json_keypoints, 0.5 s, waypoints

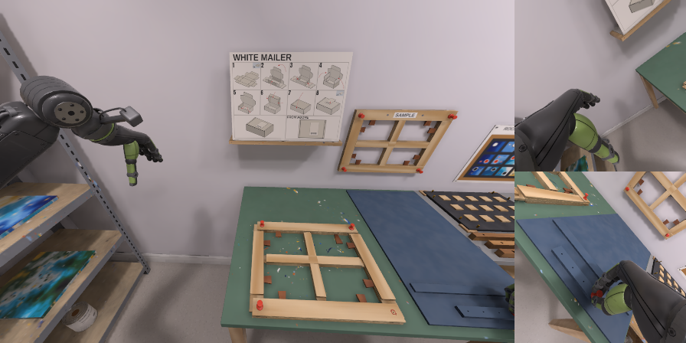R 322 -679 38, 0 0 -100, 94 34 0, 4, tips 16 35 125, 24 53 126, 6 55 126, -10 40 66, -21 39 59. L 502 329 338, 1 0 -100, -100 0 -1, 96, tips 15 12 123, 21 -106 124, 4 -106 125, -13 -107 122, -28 -104 102. Base. Camera 110 3 589, 84 4 -54, 5 -100 0
{"right": {"points": [322.4, -678.6, 157.9, 310.5, -683.0, 37.9, 333.3, -674.7, 37.8], "thumb": [15.5, 35.1, 124.8], "index": [24.1, 53.3, 125.9], "middle": [6.1, 55.4, 126.4], "ring": [-9.6, 40.4, 65.6], "little": [-21.4, 38.7, 59.4]}, "left": {"points": [500.9, 328.7, 457.6, 444.1, 329.0, 337.1, 560.1, 328.7, 338.2], "thumb": [15.0, 12.0, 123.1], "index": [21.1, -105.7, 124.2], "middle": [4.0, -106.2, 125.3], "ring": [-12.5, -106.9, 121.5], "little": [-28.1, -104.4, 102.2]}, "base": [0.0, 0.0, 0.000]}

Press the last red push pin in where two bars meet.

{"right": {"points": [321.4, -679.1, 157.1, 311.7, -682.4, 37.1, 330.6, -675.6, 37.1], "thumb": [15.5, 45.0, 121.7], "index": [22.7, 49.9, 123.6], "middle": [6.2, 49.6, 122.6], "ring": [-9.6, 40.4, 60.8], "little": [-20.1, 39.6, 54.7]}, "left": {"points": [502.8, 329.1, 457.4, 444.4, 329.1, 337.6, 560.4, 329.2, 337.2]}, "base": [0.0, 0.1, 0.000]}
